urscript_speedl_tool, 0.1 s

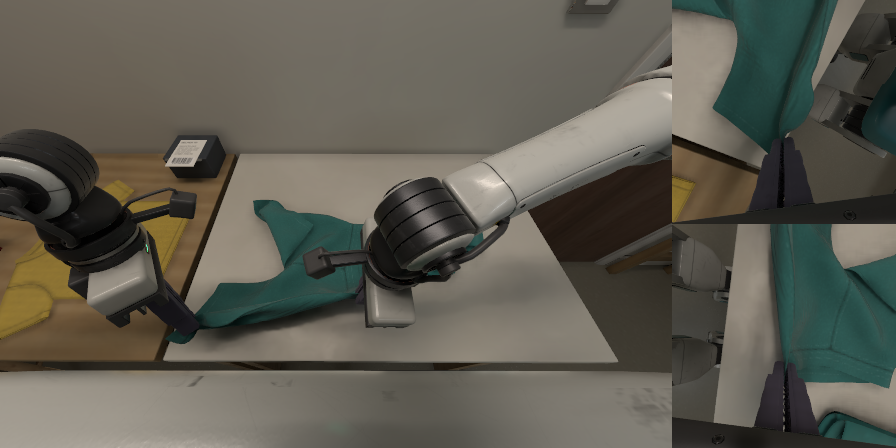R 48 413 139, -8 99 11, 0 -11 99, 3. L -232 387 88, 7 97 -23, 61 -22 -76, 3. Base. Head 0 54. Camera 1291, 0 81 58, 100 0 0

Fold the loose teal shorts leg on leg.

speedl(in_tool([-0.003, -0.024, 0.042, 0.03, 0.00, 0.01]), a=5) # right
rq_move(254) # right
speedl(in_tool([-0.007, -0.001, 0.072, -0.05, 0.07, 0.02]), a=5) # left
rq_move(254) # left
set_base([0.000, 0.000, 0.00])
set_head([0.00, 0.00])
